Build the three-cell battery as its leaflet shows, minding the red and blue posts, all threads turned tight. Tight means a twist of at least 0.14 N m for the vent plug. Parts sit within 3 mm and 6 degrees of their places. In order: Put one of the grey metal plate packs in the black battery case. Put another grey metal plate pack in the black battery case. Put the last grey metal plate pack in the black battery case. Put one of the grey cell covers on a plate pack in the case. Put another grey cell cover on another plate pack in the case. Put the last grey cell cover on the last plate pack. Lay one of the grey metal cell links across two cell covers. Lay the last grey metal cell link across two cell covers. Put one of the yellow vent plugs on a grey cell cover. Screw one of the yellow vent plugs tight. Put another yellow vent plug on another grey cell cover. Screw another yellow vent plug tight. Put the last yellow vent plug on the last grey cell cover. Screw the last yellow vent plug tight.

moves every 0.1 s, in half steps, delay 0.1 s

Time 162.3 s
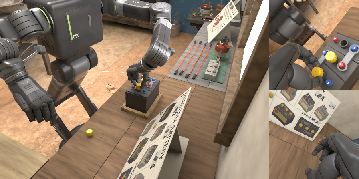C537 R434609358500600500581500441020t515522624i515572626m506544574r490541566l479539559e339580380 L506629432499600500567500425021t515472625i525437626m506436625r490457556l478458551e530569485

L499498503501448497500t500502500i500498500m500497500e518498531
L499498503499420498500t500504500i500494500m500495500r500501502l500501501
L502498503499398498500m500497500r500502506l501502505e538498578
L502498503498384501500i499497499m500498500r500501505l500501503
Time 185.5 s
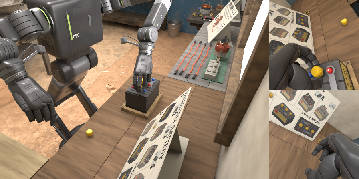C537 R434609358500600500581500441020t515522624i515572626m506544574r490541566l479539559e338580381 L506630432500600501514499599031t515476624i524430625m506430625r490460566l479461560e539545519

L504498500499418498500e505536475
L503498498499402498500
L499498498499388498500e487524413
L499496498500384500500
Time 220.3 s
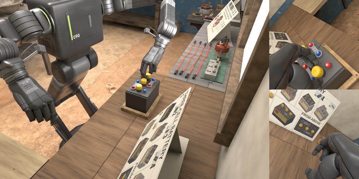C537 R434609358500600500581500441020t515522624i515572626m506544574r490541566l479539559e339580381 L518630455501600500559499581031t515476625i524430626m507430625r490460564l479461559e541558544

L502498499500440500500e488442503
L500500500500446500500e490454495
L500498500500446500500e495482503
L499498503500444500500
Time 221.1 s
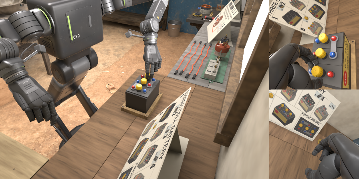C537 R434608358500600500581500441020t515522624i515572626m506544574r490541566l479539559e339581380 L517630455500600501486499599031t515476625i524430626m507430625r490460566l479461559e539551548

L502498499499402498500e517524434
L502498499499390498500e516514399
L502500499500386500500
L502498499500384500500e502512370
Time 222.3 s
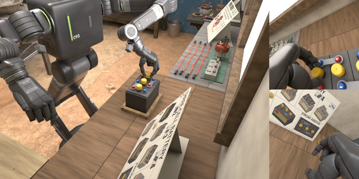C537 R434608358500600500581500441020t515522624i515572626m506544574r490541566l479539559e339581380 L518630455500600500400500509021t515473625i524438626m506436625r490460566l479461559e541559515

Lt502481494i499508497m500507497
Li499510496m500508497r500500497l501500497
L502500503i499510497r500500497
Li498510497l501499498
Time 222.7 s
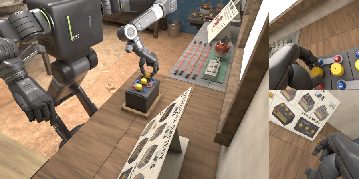C537 R434609358500600500581500441020t515522624i515572626m506544574r490541566l479539559e339581380 L517630455500600500400500509018t515470624i524438625m506436625r491460562l479461556e541559515

L501500502500506500500r500500497l500500498
L501502502500530500500
L501502502500558500500r499499497l500500498
L502502503500586500500e506488591
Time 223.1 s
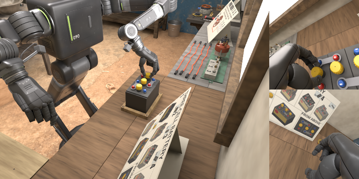C537 R434609358500600500581500441020t515522624i515572626m506544574r490541566l479539559e339581380 L517630455500600500402500522018t516470624i524438626m506437625r491460559l479461553e542559517

L502502503500606500500
L502502503500614500500t500482495r500499499l500499499e492486621
L502502503498614501500
L502502503499602503500
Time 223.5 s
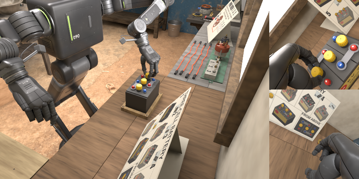C537 R434608358500600500581500441020t515522624i515572626m506544574r490541566l479539559e339581380 L517630455500600501441500580018t516470624i524438626m506437625r490459557l479460552e542557537

L501502502499590503500r500499499l500499499e484460541
L501502502498580501500
L503502501498566501500
L503502501500556500500
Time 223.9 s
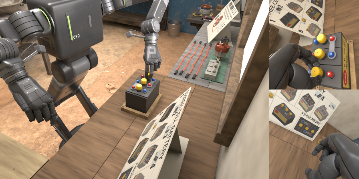C537 R434609358500600500581500441020t515522624i515572626m506544574r490541566l479539559e339581380 L517630455500600500498500600018t515470624i524438626m506436625r490458556l478459551e539549547

L504502500500550500500e501496494
L504502500500548500500e508536509
L504502500499556503500e514574515
L503502501501568502500e516586506
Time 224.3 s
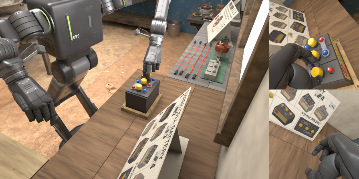C537 R434609358500600500581500441020t515522624i515572626m506544574r490541566l479539559e339581380 L518630455501600501528499596018t515471624i524438626m506437625r490458556l478459551e538548546

Re500502500 L503502501499578503500e514588489
L503502501498590501500
L503502501500604500500
L502502499500614500500
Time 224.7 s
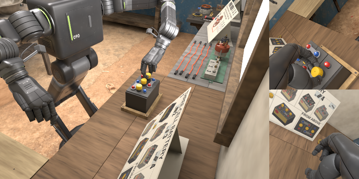C537 R434609358500600500581500441020t515522624i515572626m506544574r490541566l479539559e339581380 L518630455501600500578500562018t515470624i524438626m506437625r490458556l478459551e541563544

L502502499501616502500e507516400
L500502500501618502500
L500502500503618501500e494500390
L500502500503618501500e487486394
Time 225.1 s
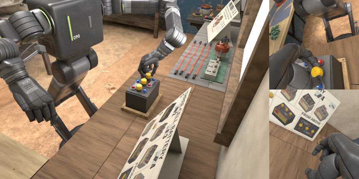C537 R434609358500600500581500441020t515522624i515572626m506544574r490541566l479539559e339581380 L518630455500600499599499488018t516470624i524438626m506437625r490458556l478459551e543567526

L500502500500618500500
L498502501500590500500e486490433
L498502501502546499500
hold
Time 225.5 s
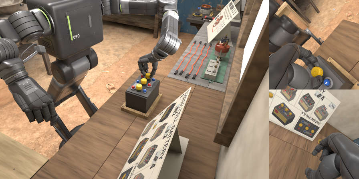C537 R434609358500600500581500441020t515522624i515572626m506544574r490541566l479539559e339581380 L518630455500600499571499430018t516470624i524438626m506437625r490458556l478459551e540565509

hold
hold
Lt499488497i499507498m500505499
L500500500t500496499i500502499m500501499
Lt500501500i500499500m500499500
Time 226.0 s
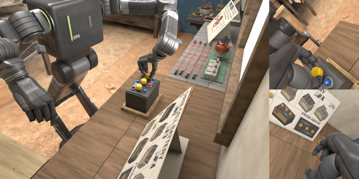C537 R434609358500600500581500441020t515522624i515572626m506544574r490541566l479539559e339581380 L518630455501600500567499426018t516471624i524438626m506437625r490458556l478459551e540565507

Lt500501500i500499500m500499500
L499500503t500502500i499498500m500498500
Lt500502500i500498500m500498500
Lt500505500i500493500m500495500r500501502l500501501
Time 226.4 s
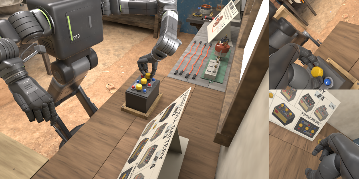C537 R434609358500600500581500441020t515522624i515572626m506544574r490541566l479539559e339581380 L518630455501600500567500426023t516473625i524436626m506434625r490458556l478459551e540565507

Li500494500m500497500r500501504l500501503
Lt499502500i499496500m500498500r500503504l501502506
Lr500501506
L501498502l500500502
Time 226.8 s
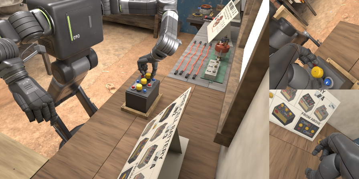C537 R434609358500600500581500441020t515522624i515572626m506544574r490541566l479539559e339581380 L518630455501600500567500426032t516477625i524430626m506431625r490459559l478460554e540565507

L501498502500494500500i500501500r500499503l500500502
L501496502500486500500r500500502
L501498502498466501500r500500502l501501503
L501498502498446501500r500500502l500500502
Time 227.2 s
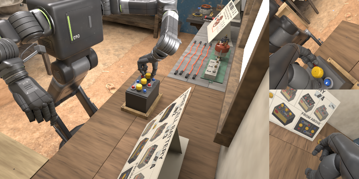C537 R434609358500600500581500441020t515522624i515572626m506544574r490541566l479539559e339581380 L518630455501600500572500431031t515477625i524430626m506431625r490460564l478461558e540565508

L502500503500418500500l500500501e512502559
L502498503500398500500
L502498503500386500500e509494596
L499498503498384501500
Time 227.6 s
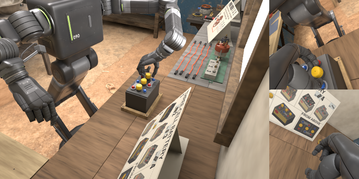C537 R434609358500600500581500441020t515522624i515572626m506544574r490541566l479539559e339581380 L518630455501600501599499483031t515477625i524431626m506431625r490460566l478461559e542566519

L501498502498384501500e498488601
L501500502498386501500
L501498502497396499500
L500496500497402499500e485462566
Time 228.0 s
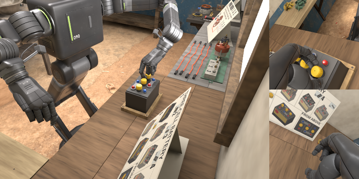C537 R434609358500600500581500441020t515522624i515572626m506544574r490541566l479539559e339581380 L518631455500600501581499559031t515477625i524431626m506431625r490460566l478461559e542564538

L500498500499414498500
L500500500500428500500m500498501e488444522
L501502502500436500500
L501498502498440501500e493482514
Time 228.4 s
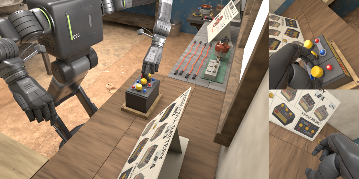C537 R434609358500600500581500441020t515522624i515572626m506544574r490541566l479539559e339581380 L518631455500600501537499593031t515477625i524431626m506430625r490460566l478461559e540555548

L498496501498440501500
L501500502500436500500
L503500501500434500500
L502498499500430500500
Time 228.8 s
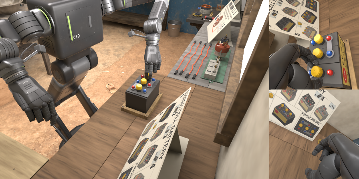C537 R434608358500600500581500441020t515522624i515572626m506544574r490541566l479539559e339581380 L517630455500600501496499600032t515477625i524431626m506430626r490460566l478461559e539554550

L502498499500418500500
L502498499499406498500
L502500499499396498500e517520408
L502500499500388500500
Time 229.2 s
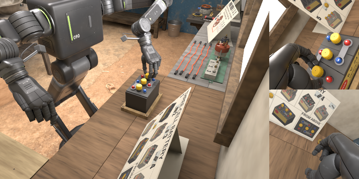C537 R434608358500600500581500441020t515522624i515572626m506544574r490541566l479539559e339581380 L517630455500600500441500581032t515477625i524431626m506430626r490460566l478461559e541560544

L503500498500386500500e504512369
L503500501502388499500t500497500i500504500m500503500
L501500502502424499500t500494500i500506500m500506500
L499500503503466501500t500494500i500506500
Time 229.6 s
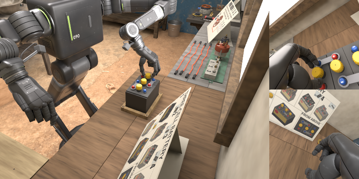C537 R434609358500600500581500441020t515522624i515572626m506544574r490541566l479539559e339581380 L518630455500600499402500518028t515475625i524433626m506431626r490460566l478461559e542563521

Lt500495500i500506500m500506500
Lt500500499i500502500m500506500
Lt501490497i499506498m500505498r500500499
Lt502479493i498510496m499508495r500500497l501500498
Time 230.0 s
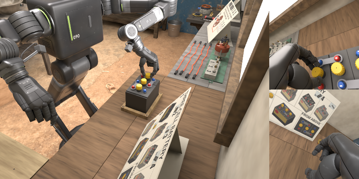C537 R434609358500600500581500441020t515522624i515572626m506544574r490541566l479539559e339581380 L518630455500600500401500511021t515473625i524437626m507437626r490460566l478461559e542564517

Lt502476492i498511496m499509495
L501500502t502479494i499509497m499508497r500500497l501499497
Li499510497m500508497r500500497
Lt503479493m500509496l501500498
Lr500500497l500500498
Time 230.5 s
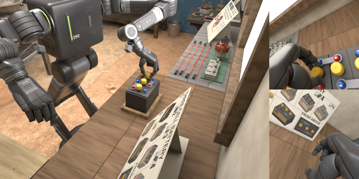C537 R434609358500600500581500441020t515522624i515572626m506544574r490541566l479539559e339581380 L518630455500600500401500511018t515470624i524438625m506437625r490460562l479460556e542564517

L503502501500502500500t502478493i498511496l500500498
L503502501500524500500m500510496r500500497l500500498
L501502502500552500500t503476492i497512496l500499498
L502502503500582500500t503474490i497513495m500512495r499499498l500499498e505478585
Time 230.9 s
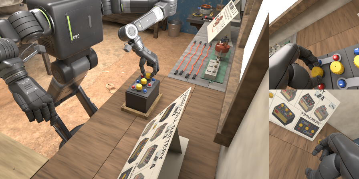C537 R434609358500600500581500441020t515522624i515572626m506544574r490541566l479539559e339581380 L518630455500600500402500522018t515470624i524438625m506437625r491460559l479460553e542564518

L502502503500602500500t503473489
L502502503500614500500i498514495l500499499
L501502502500616500500t502473490r500499499l500499499e485484610
L501502502498604501500e482468580
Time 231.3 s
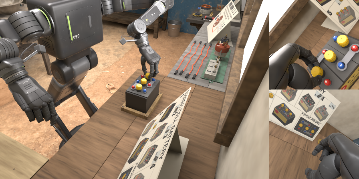C537 R434608358500600500581500441020t515522624i515572626m506544574r490541566l479539559e339581380 L518630455500600501439499579018t516470624i524438625m507437625r490459557l478459552e542561538

L501502502499590503500
L499502503499580503500r500498499
L501502502498572501500e492460505
L503502501498562501500
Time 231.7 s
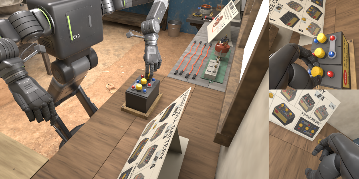C537 R434609358500600500581500441020t515522624i515572626m506544574r490541566l479539559e339581380 L517630455500600501497499600018t515470624i524438625m507437625r490457556l478458551e539554549

L503502501500556500500e501496494
L503502501500556500500
L503502501500564500500
L503502501501572502500
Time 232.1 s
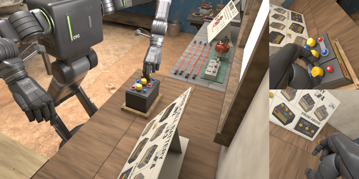C537 R434609358500600500581500441020t515522624i515572626m506544574r490541566l479539559e339581380 L518631455501600501531499595018t515470624i524438625m507437625r490457556l478458551e539552548

L500502500499578503500
L500502500499590503500
L500502500501606502500e514530425
L500502500500614500500
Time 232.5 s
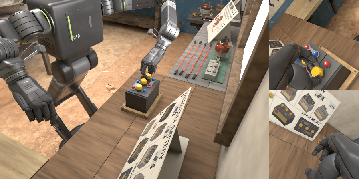C537 R434608358500600500581500441020t515522624i515572626m506544574r490541566l479539559e339581380 L518631455500600500581500559018t515470624i524438625m507437625r490457556l478458551e541561542

L500502500500616500500e505516400
L500502500501616502500
L500502500503618501500e491500394
L501502502502616499500
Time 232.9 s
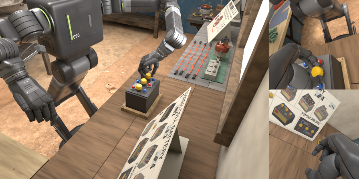C537 R434609358500600500581500441020t515522624i515572626m506544574r490541566l479539559e339580380 L518631455500600500599500483018t517470624i524438625m507437625r490457556l478458551e543565524

L501502502502614499500e482492409
L502502503502582499500t496474490
L503502505502540499500
Lt490474490i498517494m500509496
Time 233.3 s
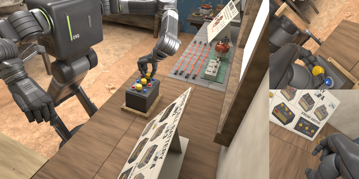C537 R434609358500600500581500441020t515522624i515572626m506544574r490541566l479539559e339581380 L517631455500600500568500427017t523469624i524436626m506439625r490457556l478458551e540564507

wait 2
Lt495484495i499510497m500505498
Lt499497500i499502500m500501500
Lt500501500i499499500m500499500
Lt500501500i499498500m500498500
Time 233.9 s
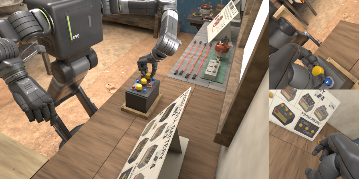C537 R434609358500600500581500441020t515522624i515572626m506544574r490541566l479539559e339581380 L517631455500600500568500426018t523470624i524436626m506439625r490457556l478458551e540564507

Lt500502500i500498500m500498500
Lt500502500i500498500m500497500
Lt497507500i500494500m501492500r500502502l500501502
Lt494506500m501491500r500501504l500501503
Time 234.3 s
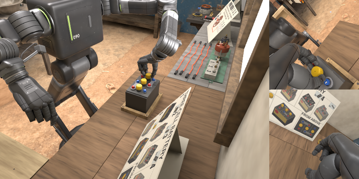C537 R434609358500600500581500441020t515522624i515572626m506544574r490541566l479539559e339581380 L518631455500600500567500426022t524472624i524434626m506436625r490457556l478458551e540564507

L500498500t492507500m500494500r500502507l501502506
Lt491507500m500498500
L500494500t493504500r500500504l500500503
L501478502r500500502l500500502
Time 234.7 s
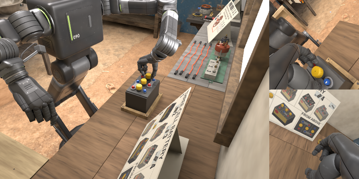C537 R434609358500600500581500441020t515522624i515572626m506544574r490541566l479539559e339581380 L518631455501600500567500426036t515479624i523428626m506428625r490459563l479461557e540564506

L500460504498498501500t501499500r500500502l500500502
L499442510498492501500t503498500
L499438520500478500500r500501501e504468536
L501436535500460500500r500501501e508466561
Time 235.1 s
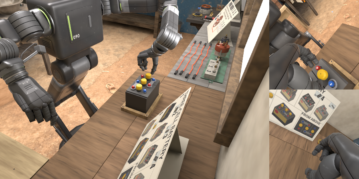C537 R434609358500600500581500441020t515522624i515572626m506544574r490541566l479539559e339581380 L517622456500600500570500428036t514479624i523428626m506428625r490459565l478460559e540561508

L499444546501444502500t500499500e508468580
L498450553501436502500
L498456553500434500500
L498460549500440500500
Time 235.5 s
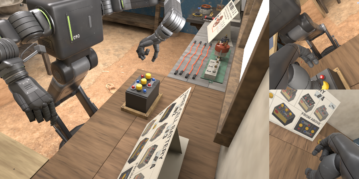C537 R434609358500600500581500441020t515522624i515572626m506544574r490541566l479539559e339581380 L517612465500600500592500461035t515478624i523428626m506428625r490460566l478460559e542554524

L498464542500450500500
L498474530501464502500
L500482519501476502500e493492540
L501492509501488502500e496494519
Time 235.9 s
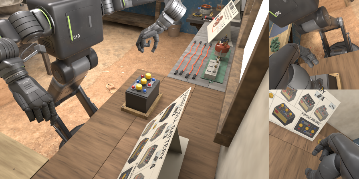C537 R434608358500600500581500441020t515522624i515572626m506544574r490541566l479539559e339581380 L517606472501600500599499490035t515478624i523428626m506428625r490460566l478460559e541553541

L502498503e498496508
hold
hold
hold
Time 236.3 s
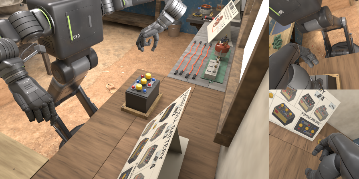C537 R434609358500600500581500441020t515522624i515572626m506544574r490541566l479539559e339581380 L517605473500600501600500495035t515478624i523428626m506428625r490460566l478460559e540552543

hold
hold
hold
hold
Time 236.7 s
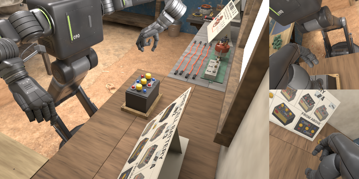C537 R434609358500600500581500441020t515522624i515572626m506544574r490541566l479539559e339581380 L517605473500600501600500495035t515478624i523428626m506428625r490460566l478460559e540552543

hold
hold
hold
hold
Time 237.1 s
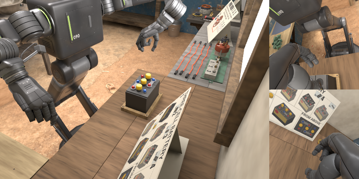C537 R434609358500600500581500441020t515522624i515572626m506544574r490541566l479539559e339581380 L517605473500600501600500495035t515478624i523428626m506428625r490460566l478460559e540552543

done
